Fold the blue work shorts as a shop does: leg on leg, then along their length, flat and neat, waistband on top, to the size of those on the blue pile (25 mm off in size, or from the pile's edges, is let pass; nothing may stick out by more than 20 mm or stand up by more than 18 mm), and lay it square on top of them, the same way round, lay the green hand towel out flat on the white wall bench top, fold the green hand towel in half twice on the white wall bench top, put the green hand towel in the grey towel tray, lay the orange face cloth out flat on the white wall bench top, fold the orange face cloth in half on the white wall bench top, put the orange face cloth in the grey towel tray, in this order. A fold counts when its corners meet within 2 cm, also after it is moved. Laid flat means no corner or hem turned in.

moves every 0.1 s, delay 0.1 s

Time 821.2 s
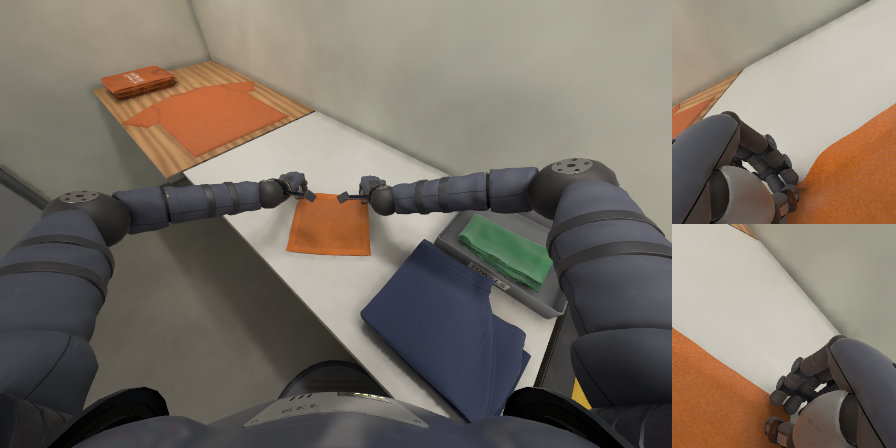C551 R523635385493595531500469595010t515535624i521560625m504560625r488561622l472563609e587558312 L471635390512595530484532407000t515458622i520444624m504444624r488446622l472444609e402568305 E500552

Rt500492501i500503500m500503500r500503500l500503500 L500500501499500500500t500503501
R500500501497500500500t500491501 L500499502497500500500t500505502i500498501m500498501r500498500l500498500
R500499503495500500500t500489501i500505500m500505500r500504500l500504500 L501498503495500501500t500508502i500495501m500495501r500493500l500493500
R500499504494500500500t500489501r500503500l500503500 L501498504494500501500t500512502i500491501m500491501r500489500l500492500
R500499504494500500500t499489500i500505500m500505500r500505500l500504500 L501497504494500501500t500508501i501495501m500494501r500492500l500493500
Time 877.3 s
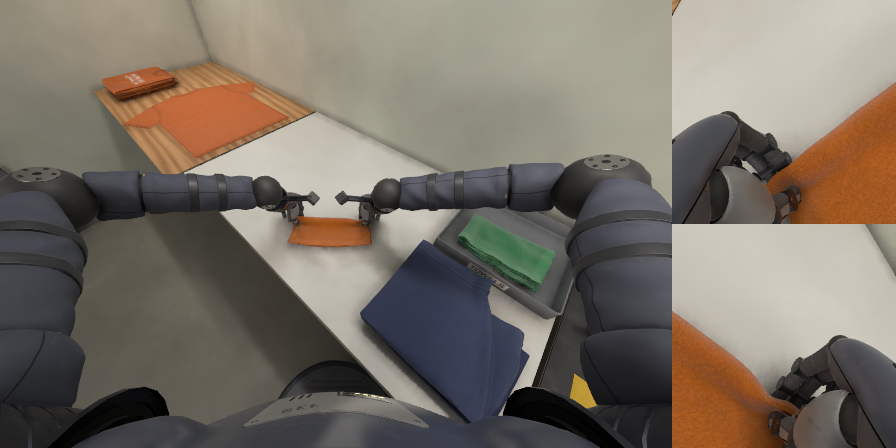C551 R522637360495599490497510599002t516541622i523559625m504558624r487554622l472556609e593555310 L469637362504599490489490401002t518458622i523441625m504442624r488446622l472444609e399556305 E500552

Ri497481492r500499500 Lt502472486m501509497
Rt503530484m500491496r500499500
hold
R501503501499500499500i499480492l501499500 Lt503472485i500522491r500501500l500501500
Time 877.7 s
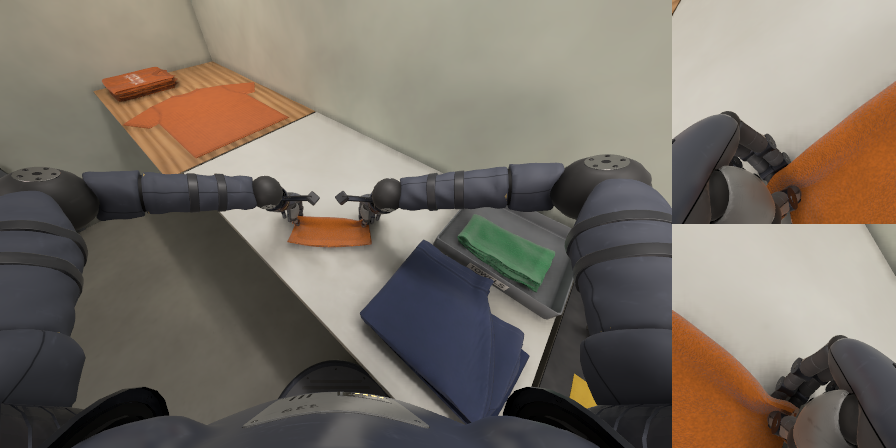C551 R521637360495599490496510599002t515542622i520559625m503557624r487553622l472556609e593555310 L469637362504599490488490401002t517458622i520440625m504442625r488446622l472445609e399556305 E500552

Lm501509496
hold
R500503500500500500500r500499500 Li493520492m500510496r500501500
Lt500471485
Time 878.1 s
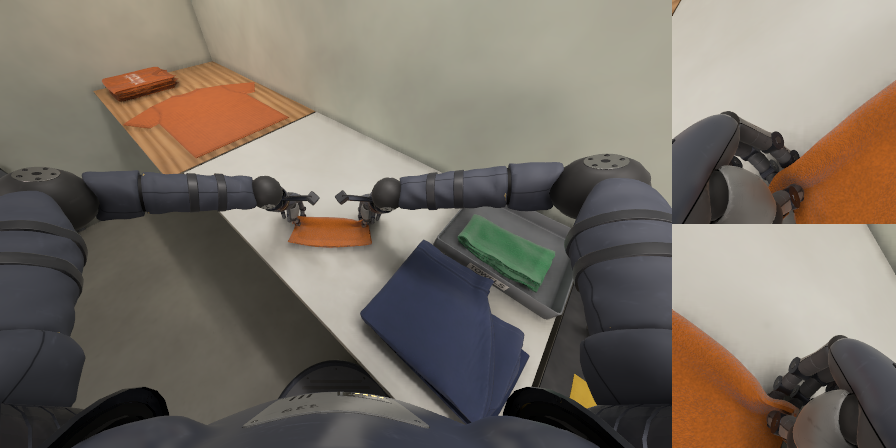C551 R522637360496599490497510599001t516542623i524559625m503557624r487553622l473555609e593554310 L469637362504599490489490401001t519458622i528442625m505442625r488447622l472446609e399556305 E500552

Ll500501500
Lr500501500
Li494521491
R500501500 L499502500t502471484
R500497500501500500500 L499498500500500500500
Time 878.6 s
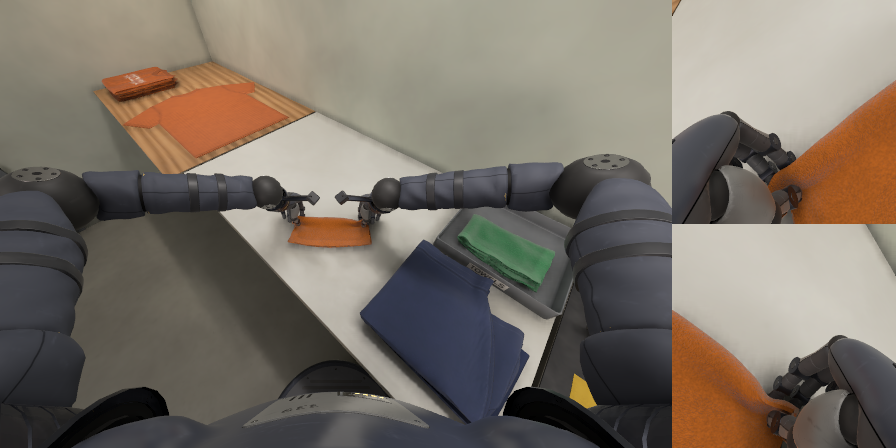C551 R522637360495599490497510599001t516542623i524559625m503557624r487552622l473555609e593554310 L469637362504599490488490401001t517457622i522440626m503443625r488449622l472446609e399556305 E500552

R500493500 L499494499i499524491
R500490499501499500500m501491496 L499490499501500499500i500524490
R500489498501499500500 L499489499m502510496
R500489498502500500500 L499489498501500500500t502470484m501511495r500501500l501501500
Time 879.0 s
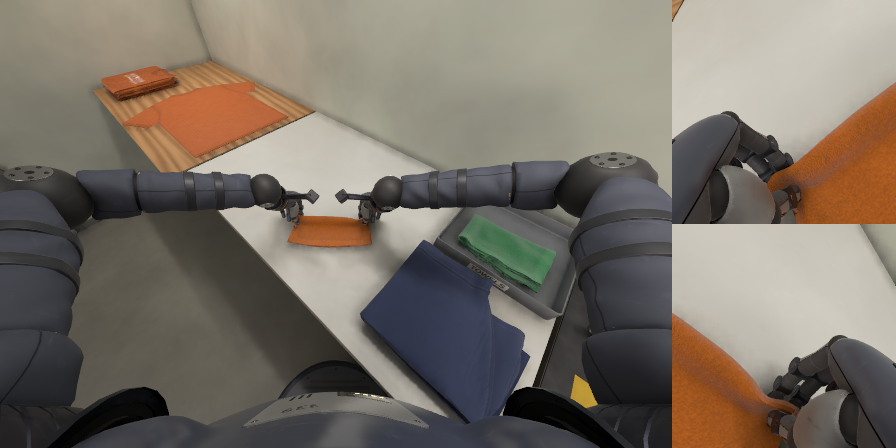C551 R522634360496599491496509600001t516542623i524559626m503557624r487552622l473555609e594553309 L469634361505599491488491401000t519458622i528442626m503443625r488449622l472446609e397555304 E500552

R500489499 L500489498501500500500i490520491
R500490498501500500500 L500490498501501500500i489519492
R500490497 L500490497501501500500r500501500l500501500
R501490497501500500500e503492498 L500490497501500500500i496523490
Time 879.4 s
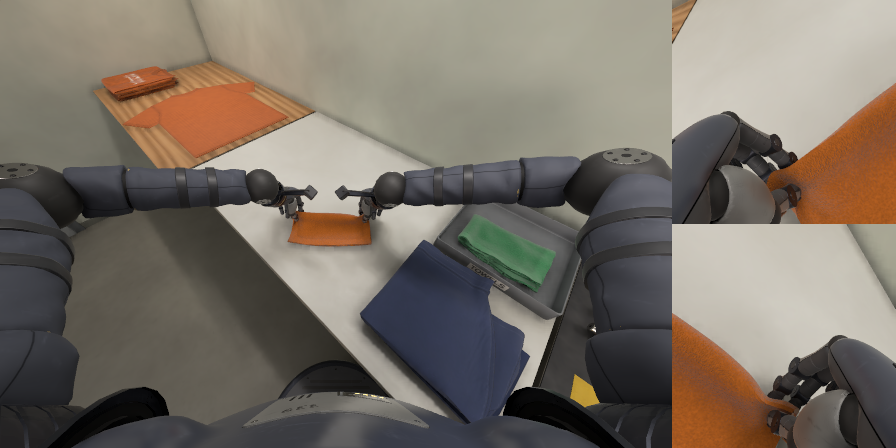C551 R522629359495600493496507600001t516542623i524559626m503557625r487552622l473555609e595551308 L469630360504600492488493401000t515456622i522440627m503444625r488450622l473447609e395553303 E500552

R501490498e503492498 L499490498501500500500i500525489e497491498
R501491498501500500500e504494498 L499490498501500500500i501526489
R500490498502500500500e503496498 L499490498502499500500m503510496
R500490497502500500500e503495498 L499491497
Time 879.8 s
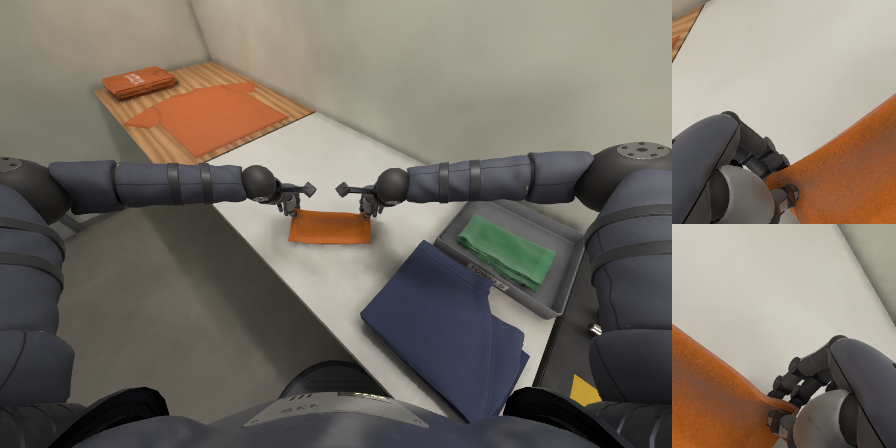C551 R522626358495600495497505600001t516542622i524559626m503557625r487552622l473555609e597549308 L469626359505600494488495401000t517456622i521439627m502444625r488450622l473448609e394551302 E500552

R500490497502500500500e503496498 L500490497502500500500t502471484
R500489498502500500500e503494498 L500488498503501499500
R501491497502500500500e503495498 L500491497
R501490497502500500500e503495498 L500490497502500500500l500501500
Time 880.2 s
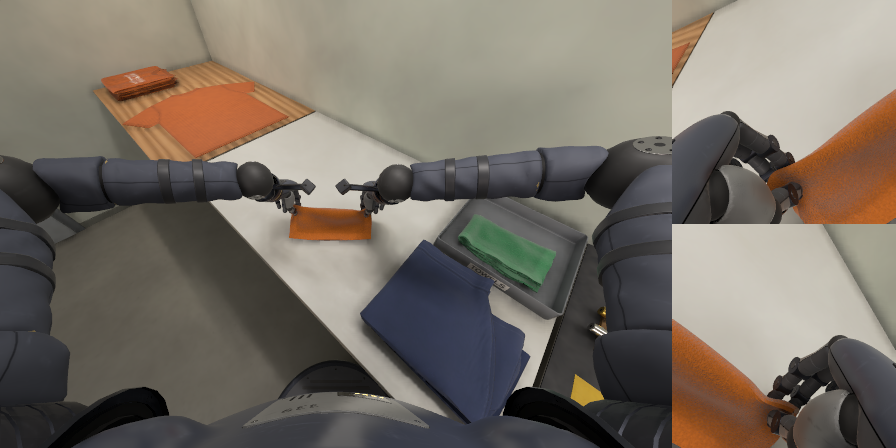C551 R522620357495600498497502600001t516542622i524559626m503557625r487552622l473555609e598545307 L468620358505600497488498401000t519456622i524439627m504444626r488450622l473448609e392548301 E500552

R500490497502499500500e503495498 L500490497502500500500
R500491497502499500500e503496498 L500491497502500500500
R500490497502500500500e502496498 L500490498502500499500
R500490497502500501500e504497497 L500490498502500499500
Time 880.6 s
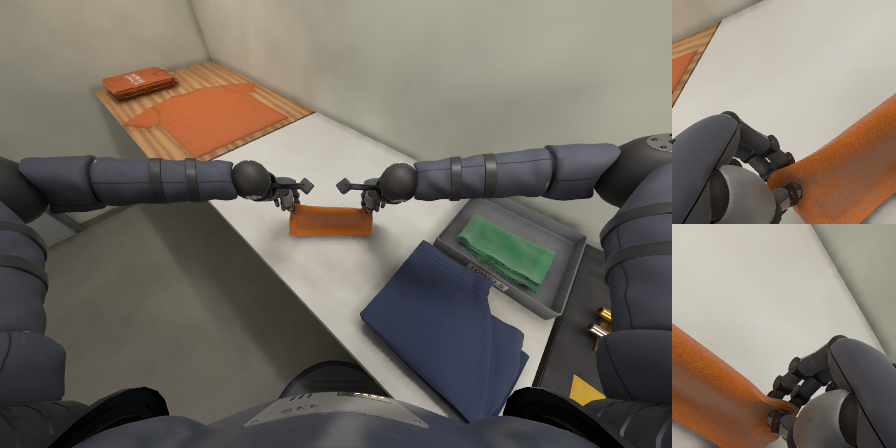C551 R522617356495600501496499600001t516542622i524559626m503557625r487552622l473555609e599544306 L468617357505600500488501401000t519456622i524439627m504444626r488450622l472449609e391547300 E500552

R500492498502500501500e502496498 L499492498502500500500
R500496499501500500500i496479491e502498499
hold
hold
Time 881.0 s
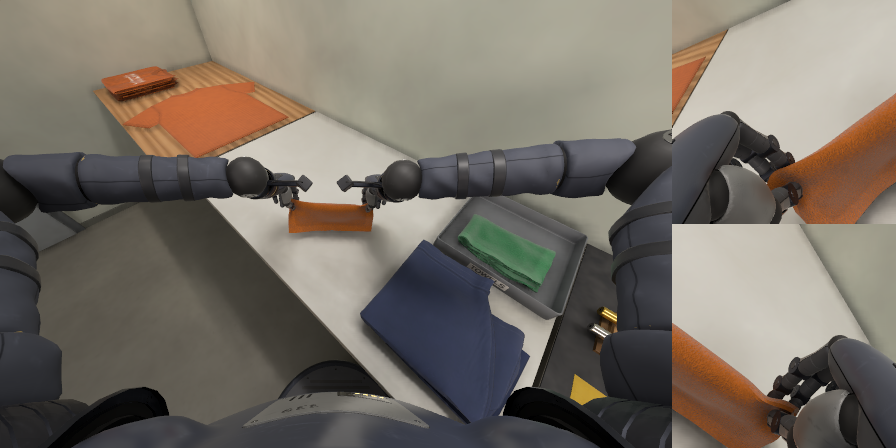C551 R522614355495600503496496600001t516542622i523559626m503557625r487552622l473555609e600543305 L468614357506600503488503401000t519456622i524439627m504444626r488450622l472449609e390546299 E500552

hold
hold
hold
hold
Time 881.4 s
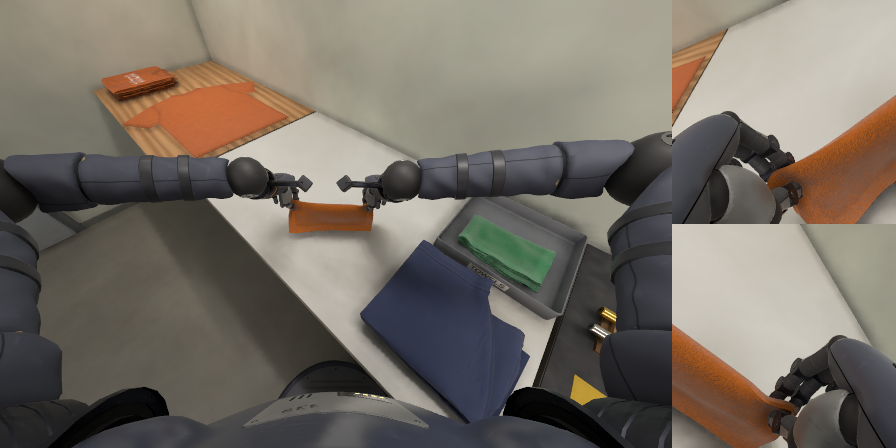C551 R522614355495600503496496600001t515542622i522559626m503557625r487552622l473555609e600543305 L468614357506600503488503401000t519456622i524439627m504444626r488450622l472449609e390546299 E500552

hold
hold
hold
hold
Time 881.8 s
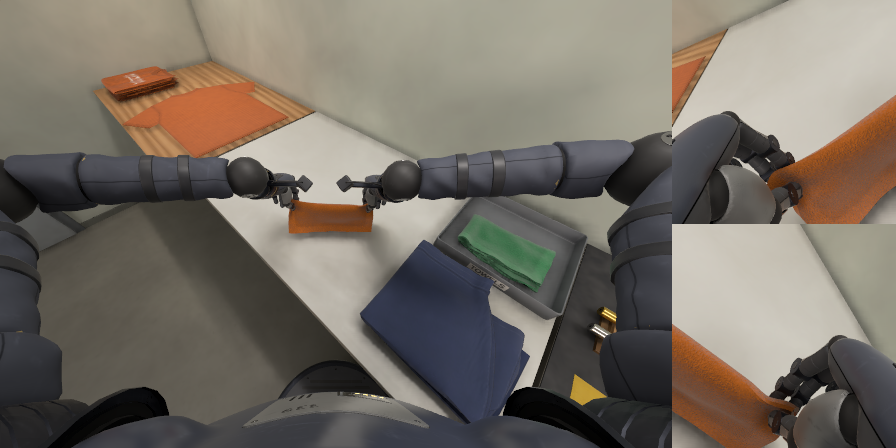C551 R522614355495600503496497600001t515542622i522559626m503557625r487552622l473555609e600543305 L468614357506600502488503401000t519456622i524439627m504444626r488450622l472449609e391546299 E500552

hold
hold
hold
hold
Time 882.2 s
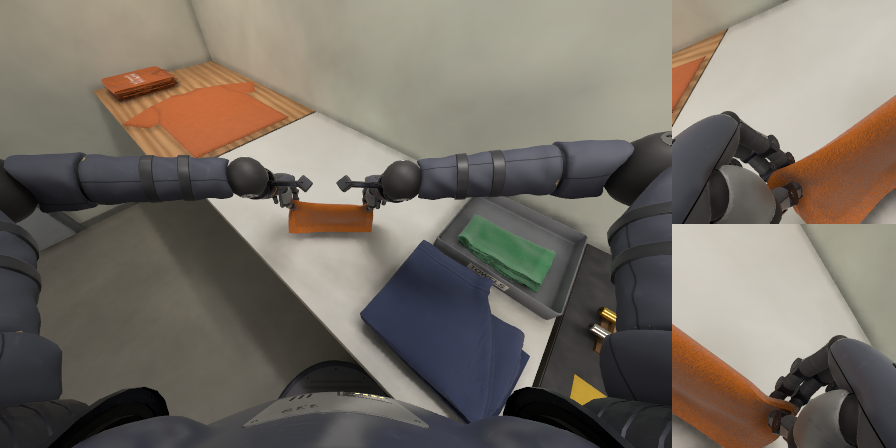C551 R522614355495600503496497600001t515542622i522559626m503557625r487552622l473555609e600543305 L468614357506600503488503401000t519456622i524439627m504444626r488450622l472449609e391546299 E500552

hold
hold
hold
hold
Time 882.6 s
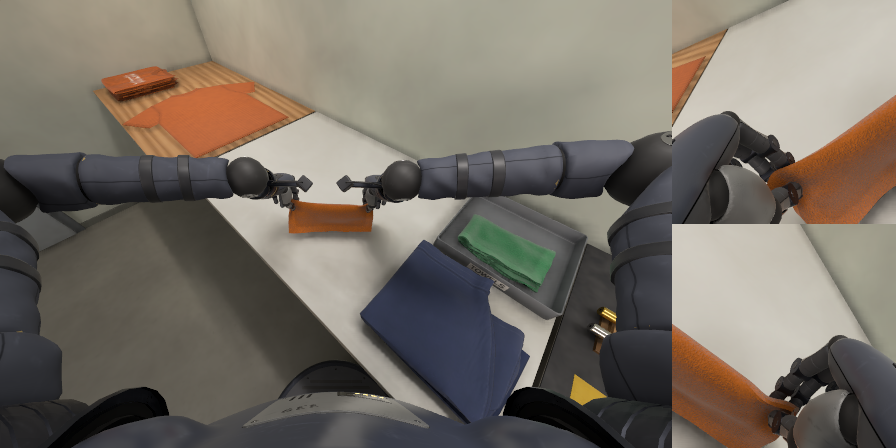C551 R522614355495600503496497600001t515542622i522559626m503557625r487552622l473555609e600543305 L468614357506600503488503401000t519456622i524439627m504444626r488450622l472449609e391546299 E500552

hold
hold
hold
hold
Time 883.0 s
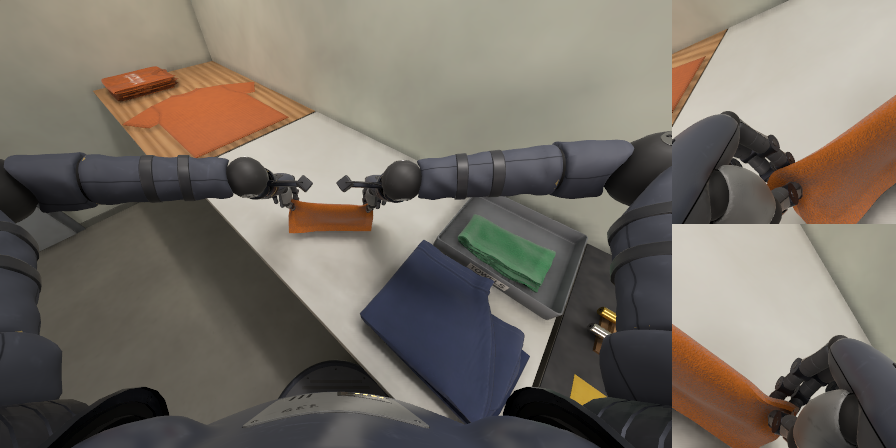C551 R522614355495600503496497600001t515542622i522559626m503557625r487552622l473555609e600543305 L468614357506600503488503401000t519456622i524439627m504444626r488450622l472449609e391546299 E500552

hold
hold
hold
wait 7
R500493500502500500500 L500494499502500499500
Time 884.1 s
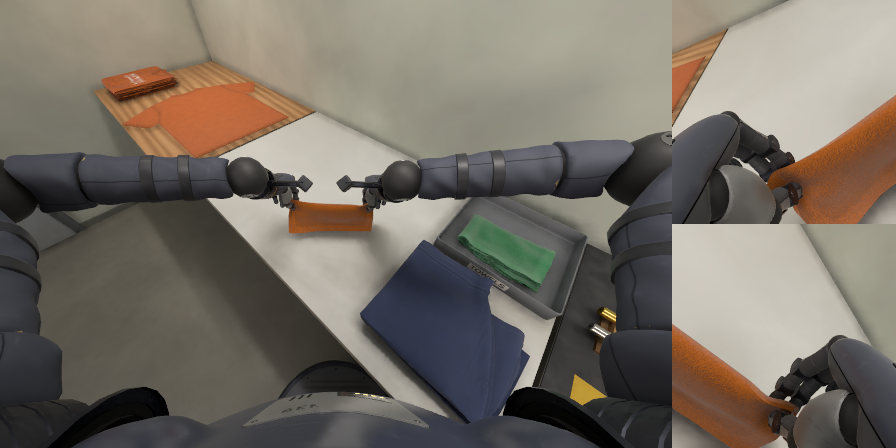C551 R522614355495600503496497600001t515542622i522559626m503557625r487552622l473555609e600543305 L468614357506600503488503401000t519456622i524439627m504444626r488450622l472449609e391546299 E500552

R500488499505500500500 L500488499505500499500
R500485499506500500500 L499485499506500499500
R500486499506500500500 L500485500506500499500
R501486501506500500500 L500486501506500499500
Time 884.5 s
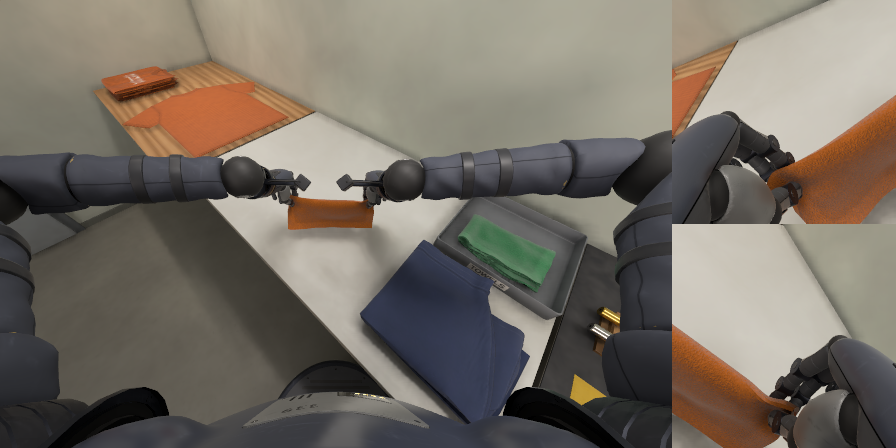C551 R522608356495599511496489599001t515543622i522560626m503557625r487552622l473555609e601542305 L468609357507599510488511401000t519455622i524439627m504444626r488450622l472449609e388545297 E500552

R501486501506500500500e503492497 L500487501505500500500
R500486501506500501500 L500487501506500499500
R500487501506500501500 L500487501507500499500r500501500
R500488502507500500500 L499487501507500499500
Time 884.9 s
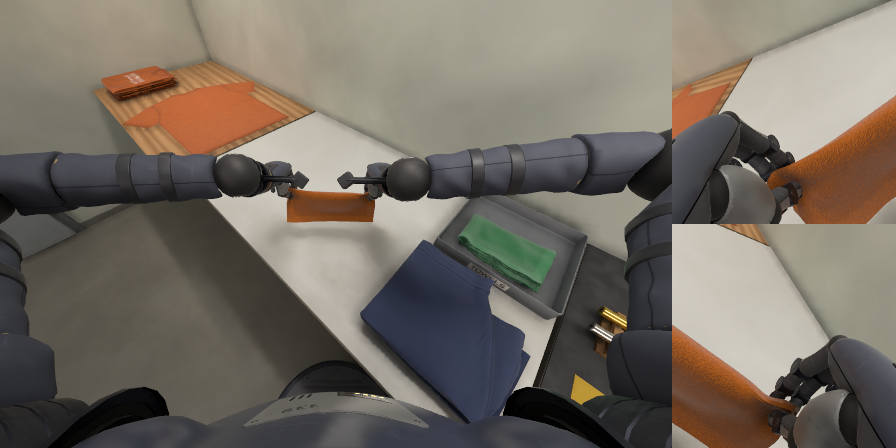C551 R522602357494598520496480598001t515543622i522560626m503557625r487552622l473555609e603539303 L468603358508598519488520403000t519455622i524439627m504444626r488450622l472449609e387545296 E500552

R500488502507500500500 L500487502507500499500
R500488503507500500500l500499500 L500488503508500499500e499497498
R500488503508500500500 L500489504508500499500
R500488503508500500500 L500488504507500499500
